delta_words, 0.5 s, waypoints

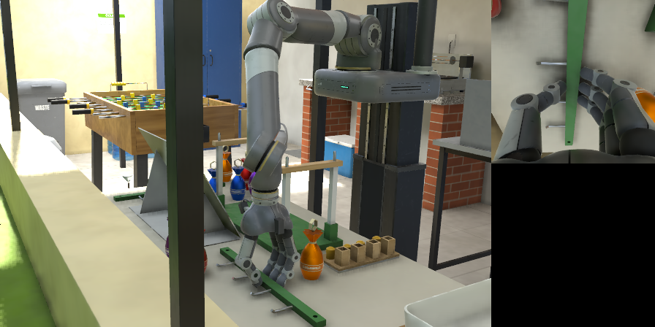R 52 527 1121, 3 100 1, 87 -3 49, 21, tips 0 -24 176, 30 20 179, 0 20 179, -30 20 178. Base. Camera 551, 0 23 97, 100 -1 0

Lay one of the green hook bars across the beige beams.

R left 3 up 34 away 5 tipaway 0 close 18t500524489i500487495m500487495r500487495
